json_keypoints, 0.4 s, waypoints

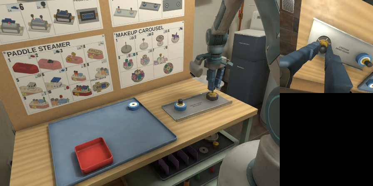R 492 -378 79, 0 -1 -100, 13 99 -1, 20. Camera -20 404 528, 73 -51 -46, -60 -80 -8
{"arm": {"points": [491.4, -377.0, 199.0, 489.2, -397.7, 79.1, 494.6, -358.4, 78.8]}}

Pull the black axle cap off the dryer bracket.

{"arm": {"points": [492.9, -378.6, 214.9, 491.2, -395.4, 95.1, 495.5, -363.6, 94.8]}}
